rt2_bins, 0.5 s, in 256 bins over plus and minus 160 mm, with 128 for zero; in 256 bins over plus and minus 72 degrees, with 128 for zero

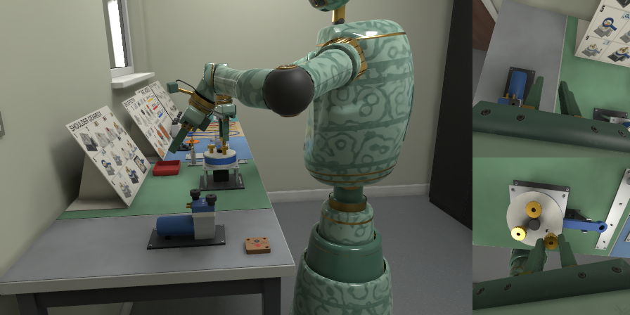R 435 -10 982, 0 -1 -100, 58 -82 1, 24. L 477 347 1037, 56 13 -82, 24 -97 0, 28. Base. Camera 115 1210 1268, 21 -94 -28, -98 -21 -3

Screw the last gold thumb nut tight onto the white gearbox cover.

0 129 133 128 128 128 129 254 128 128 128 128 128 128 190 128 128 128
